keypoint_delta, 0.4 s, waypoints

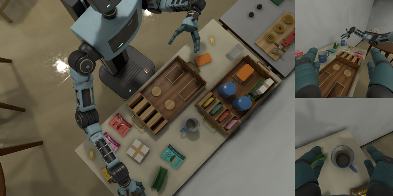R -85 1087 -339, 23 71 -67, -95 0 -32, 100, tips 19 -58 131, 19 58 131, -19 58 131, -19 -58 131. L 168 928 400, -30 8 -95, -95 -12 29, 112, tips 19 66 131, 19 -66 131, -19 -66 131, -19 66 131. Base. Camera 2021, -1 99 15, 100 1 0

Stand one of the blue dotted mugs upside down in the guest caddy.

R504575487503500508516501500t500500500i500500500m500500500r500500500 L500500500
